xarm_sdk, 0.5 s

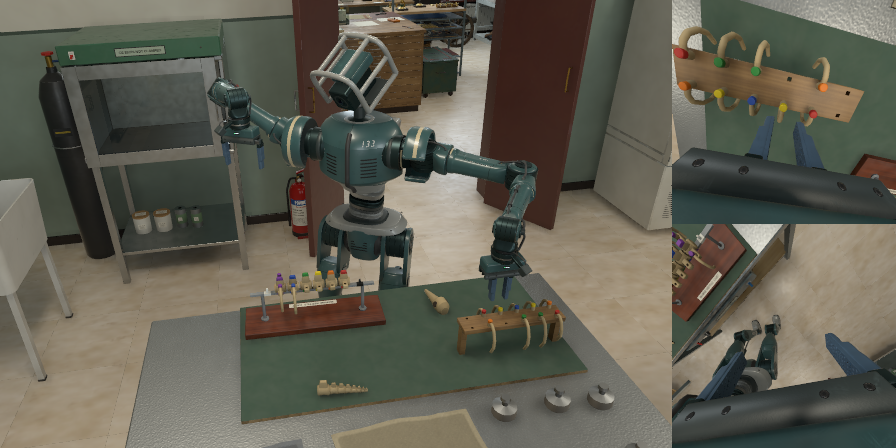R 289 -300 415, 0 0 -100, 0 -100 0, 110. L 404 527 168, 0 0 -100, 50 -87 0, 28. Base. Camera 1677 571 1079, -81 -33 -49, -36 93 -3
right.set_servo_cartesian([288.7, -300.3, 414.6, -180.0, 0.0, 0.0])
right.set_gripper_position(850)
left.set_servo_cartesian([403.6, 526.6, 167.7, -179.9, 0.2, 30.0])
left.set_gripper_position(217)
base.move(0.0, 0.0, 0.0)

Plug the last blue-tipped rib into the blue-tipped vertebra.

right.set_servo_cartesian([288.5, -300.2, 414.8, -180.0, 0.0, -0.1])
left.set_servo_cartesian([392.5, 576.2, 161.0, -179.6, 0.0, 30.0])
base.move(0.1, -0.2, 0.0)
